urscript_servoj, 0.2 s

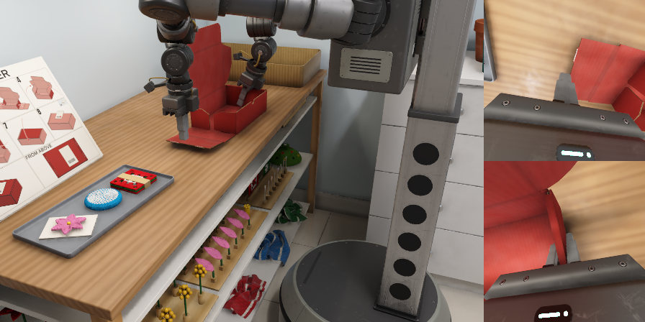R joints 97 12 -123 113 -62 -29 8, 512 -121 782, 40 0 -91, 2 -100 1, 9. L joints 103 36 -124 109 -63 3 -19, 490 285 812, 0 0 -100, 3 -100 0, 0. Torso joints 660. Base. Camera -152 1227 1283, 40 -81 -44, -90 -44 -1
servoj([1.6854, 0.2148, -2.1417, 1.9798, -1.0827, -0.5140, 0.1339]) # right
rq_move(233) # right
servoj([1.8054, 0.6349, -2.1566, 1.8987, -1.0941, 0.0471, -0.3275]) # left
rq_move(255) # left
set_torso([0.660])
set_base([0.000, 0.000, 0.0000])

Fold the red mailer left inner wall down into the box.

servoj([1.6646, 0.2067, -2.1575, 1.9726, -1.0738, -0.5689, 0.1361]) # right
rq_move(237) # right
servoj([1.7386, 0.6269, -2.1871, 1.8544, -1.0395, -0.0044, -0.3620]) # left
set_base([0.000, 0.000, 0.0005])
